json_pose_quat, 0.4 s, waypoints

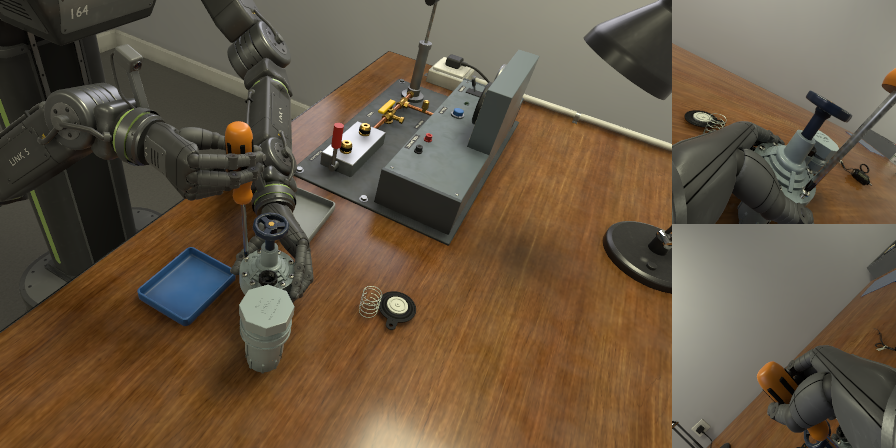R 573 -213 247, 73 68 -9, 69 -72 4, 8, tips 13 27 104, 20 49 105, 4 47 105, -8 36 48, -18 34 43. L 601 -223 70, 8 -95 -31, -100 -8 -1, 71, tips 12 1 104, 18 -87 105, 3 -79 106, -11 -77 103, -23 -77 90. Camera 840 -581 566, -29 69 -67, 87 49 12
{"right": {"position": [0.573, -0.213, 0.247], "rotation": [0.236, -0.680, -0.286, -0.632], "gripper": 0.008, "thumb": [0.013, 0.027, 0.104], "index": [0.020, 0.049, 0.105], "middle": [0.004, 0.047, 0.105], "ring": [-0.008, 0.036, 0.048], "little": [-0.018, 0.034, 0.043]}, "left": {"position": [0.601, -0.223, 0.070], "rotation": [0.395, 0.593, -0.551, 0.435], "gripper": 0.071, "thumb": [0.012, 0.001, 0.104], "index": [0.018, -0.087, 0.105], "middle": [0.003, -0.079, 0.106], "ring": [-0.011, -0.077, 0.103], "little": [-0.023, -0.077, 0.090]}}

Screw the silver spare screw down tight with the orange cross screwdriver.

{"right": {"position": [0.577, -0.218, 0.245], "rotation": [0.098, -0.724, -0.121, -0.671], "gripper": 0.000, "thumb": [0.014, 0.050, 0.095], "index": [0.018, 0.038, 0.101], "middle": [0.004, 0.039, 0.100], "ring": [-0.008, 0.035, 0.047], "little": [-0.017, 0.033, 0.044]}, "left": {"position": [0.601, -0.223, 0.069], "rotation": [0.397, 0.596, -0.548, 0.432], "gripper": 0.056, "thumb": [0.013, -0.019, 0.105], "index": [0.017, -0.078, 0.107], "middle": [0.004, -0.065, 0.104], "ring": [-0.010, -0.076, 0.103]}}
